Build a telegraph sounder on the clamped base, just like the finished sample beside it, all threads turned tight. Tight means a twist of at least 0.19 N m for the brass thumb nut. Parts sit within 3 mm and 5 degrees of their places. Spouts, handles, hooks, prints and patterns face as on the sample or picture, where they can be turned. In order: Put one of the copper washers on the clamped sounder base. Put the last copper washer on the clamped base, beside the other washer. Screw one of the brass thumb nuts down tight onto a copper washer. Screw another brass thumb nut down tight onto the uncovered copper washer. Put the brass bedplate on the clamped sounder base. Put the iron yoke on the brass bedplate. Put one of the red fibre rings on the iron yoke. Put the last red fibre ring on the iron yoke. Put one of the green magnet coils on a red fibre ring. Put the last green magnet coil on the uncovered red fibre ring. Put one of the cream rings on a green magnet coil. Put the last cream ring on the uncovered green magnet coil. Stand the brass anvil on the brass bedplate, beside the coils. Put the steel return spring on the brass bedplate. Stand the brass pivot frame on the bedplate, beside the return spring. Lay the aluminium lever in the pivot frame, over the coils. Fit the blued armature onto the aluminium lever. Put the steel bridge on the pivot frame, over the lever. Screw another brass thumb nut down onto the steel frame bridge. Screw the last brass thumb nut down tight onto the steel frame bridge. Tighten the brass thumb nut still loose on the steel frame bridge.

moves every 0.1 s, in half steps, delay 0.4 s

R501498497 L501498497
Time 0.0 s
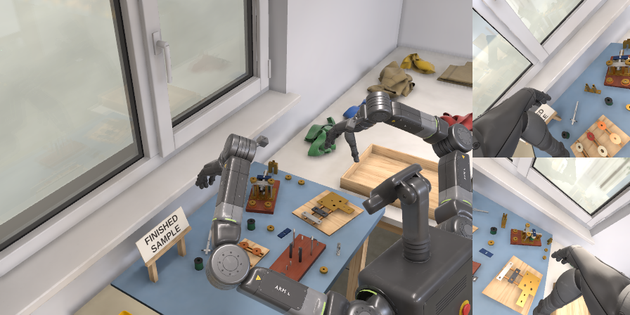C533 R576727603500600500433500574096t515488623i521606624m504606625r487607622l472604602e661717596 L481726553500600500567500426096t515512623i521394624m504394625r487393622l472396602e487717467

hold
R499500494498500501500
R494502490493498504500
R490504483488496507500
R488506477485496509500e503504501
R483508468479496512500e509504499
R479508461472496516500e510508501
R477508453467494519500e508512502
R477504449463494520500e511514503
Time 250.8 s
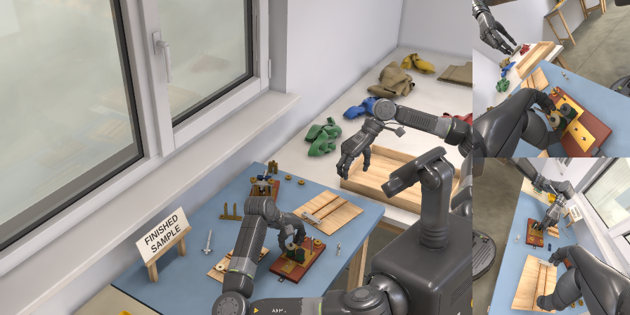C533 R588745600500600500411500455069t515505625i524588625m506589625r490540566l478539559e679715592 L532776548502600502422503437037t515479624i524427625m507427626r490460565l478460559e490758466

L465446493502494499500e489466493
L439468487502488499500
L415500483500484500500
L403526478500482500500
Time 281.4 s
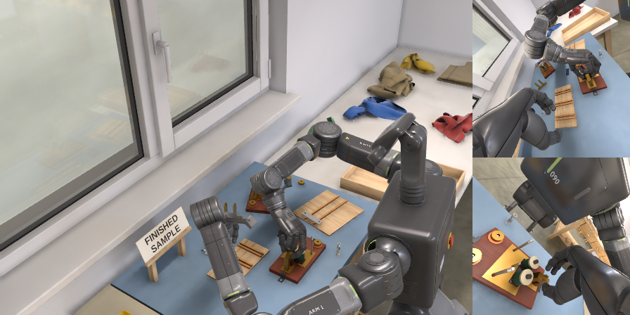C533 R530770537486596477580497440023t515527624i524566625m506565625r490541566l478539559e566723617 L486745516500600500475500403038t515480624i523427625m506427626r490459566l479461559e505741438

hold
hold
hold
Rt500496501i500506501m500497498
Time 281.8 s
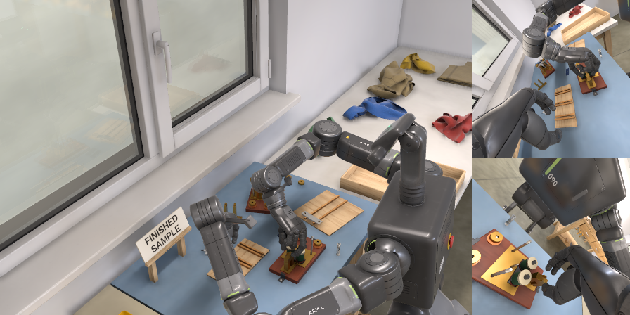C533 R530770537486596477580497440023t515527624i524566625m506565625r490541566l478539559e566722617 L486745516500600500475500403038t515480624i523427625m506427626r490459566l479461559e505741438

Rt500484503i498519503m499485486
Rt500473502i496528501m499477467
Rt500467498i493530497m500484457
Rt500476496i494520496m501494470
Ri496510497
Rm500500495
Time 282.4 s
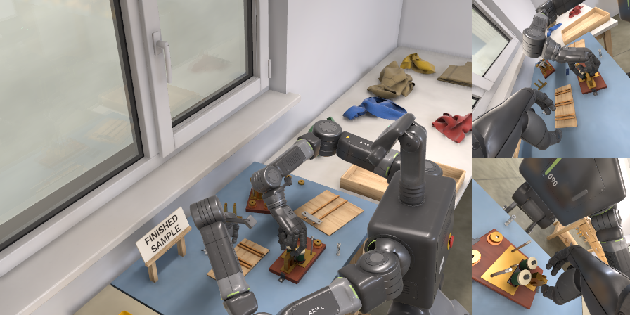C533 R530770537486596477580497440035t515517627i523580628m506554615r490541566l478539559e566722617 L486745516500600500475500403038t515480624i523427625m506427626r490459566l479461559e505741438

Rm500501496
R504498502t500502501i499497501
R507496503499498498500t500508501i499491501
R512494505499496498500t500512501i500488501
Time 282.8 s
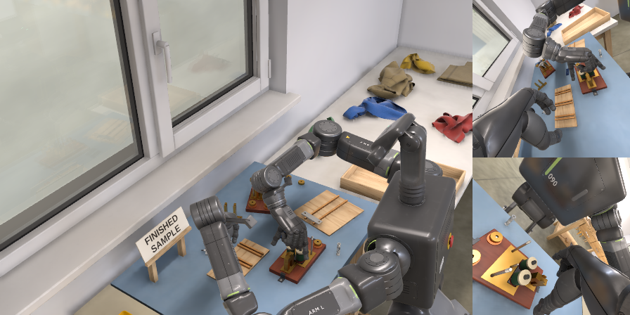C533 R530770537486596477580497440070t515488623i516604624m506543578r490541566l478539559e566722617 L486745516500600500475500403038t515480624i523427625m506427626r490459566l479461559e505741438

R517494506502492499500t500513501i500488500
R524492509503490498500i500488500
R530490512505486497500i500487500
R537488515507482496500t500503498i500488500e503488501
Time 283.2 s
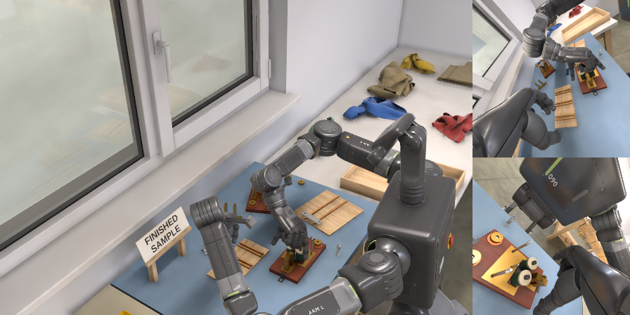C533 R531769537487596476580496440064t515492624i515598625m506544574r490541566l478539559e566722617 L486745516500600500475500403038t515480624i523427625m506427626r490459566l479461559e505741438

R542486517507480496500t500508499i500488500e505480501
R549484520507478496500t500511500i500488500
R552484520509476495500t500512500i500489500
R554486521510476494500t500511500i500495500
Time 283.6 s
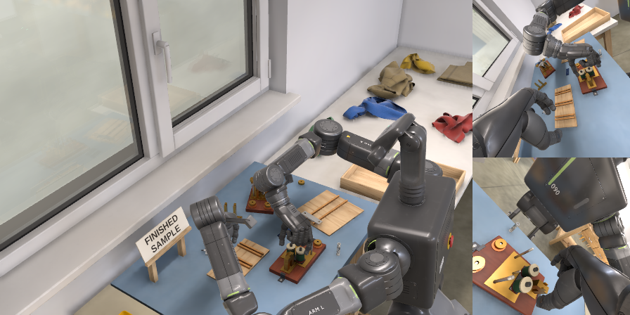C533 R536768539491597478585496447044t515504625i515581625m506544574r490541566l478539559e567721618 L486745516500600500475500403038t515480624i523427625m506427626r490459566l479461559e505741438

R553484519510476494500t500510500i500496500
R554482521509474495500t500510500e505482501
R554484521510474497500t500501500i500495499l501500500e505480501
R554486521510474497500t500508498i501489497m500500498r500500498l501500499e505484501
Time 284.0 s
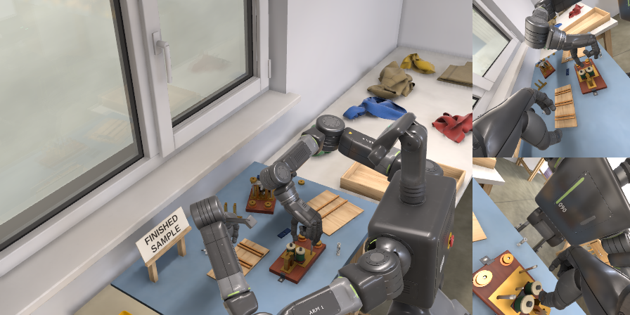C533 R547765544498599484593496464022t515518624i515567626m506543574r490541566l478539559e568718619 L486745516500600500475500403038t515480624i523427625m506427626r490459566l479461559e505741438

R553486519510476497500t500504500i500501500m500500501r500499500l501500500e504484500
R553488519510476497500t500506499i500498499m500500499r500500499
R548506518511478498500t500499501i499506502m500500501r500500501l500500501
R539522514509482499500t500499501i499504501
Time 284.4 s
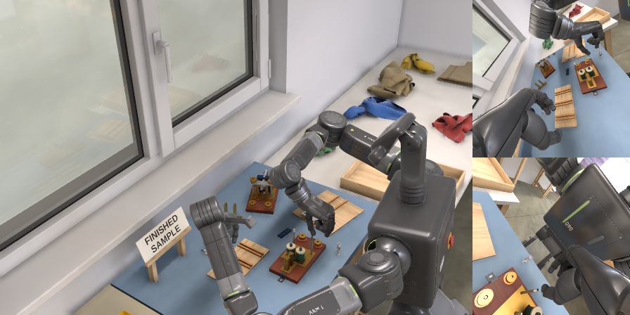C533 R557763548502599490598496479014t515525624i515563625m506544574r490541566l479539559e570714620 L486745516500600500475500403038t515480624i523427625m506427626r490459566l479461559e505741438

R528534509506488499500
R519538505502492499500e495516499
R511536503
R507534503500498500500
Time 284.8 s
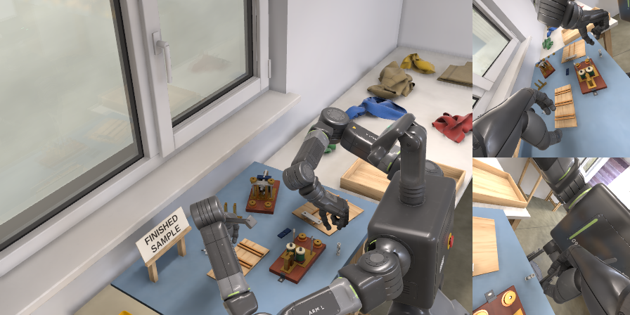C533 R567762552505600497600495495009t515529624i515563625m506544574r490540566l479539559e570713620 L486745516500600500475500403038t515480624i523427625m506427626r490459566l479461559e505741438

R504526502
R503516501
R503506501
R503502501
